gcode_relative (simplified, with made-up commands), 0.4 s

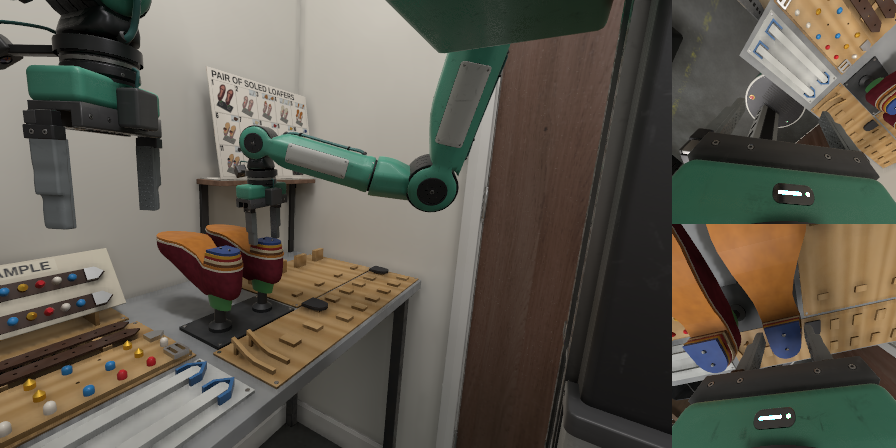R 511 -182 184, 0 -7 -100, 0 -100 7, 58. L 340 193 301, 0 0 -100, 50 -86 0, 110. Base. Camera -37 343 353, 55 -82 -18, -83 -56 5

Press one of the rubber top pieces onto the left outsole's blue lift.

T1 G91 G1 X-18.5 Y-17.7 Z34.6 A0.9 B0.1 C0.3 S57.8
